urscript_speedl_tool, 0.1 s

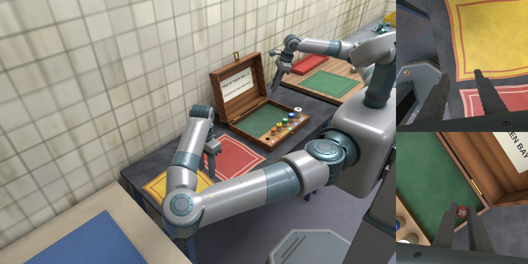R 360 776 1362, -26 97 1, 1 -1 100, 19. L -27 771 755, 1 100 0, -67 0 74, 46. Base. Camera 933, -5 61 79, 100 8 0

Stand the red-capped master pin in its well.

speedl(in_tool([0.066, -0.227, 0.016, 0.04, 0.00, -0.15]), a=5) # right
rq_move(254) # right
speedl(in_tool([0.000, 0.000, 0.000, 0.00, 0.00, 0.00]), a=5) # left
rq_move(163) # left
set_base([0.000, 0.000, 0.00])
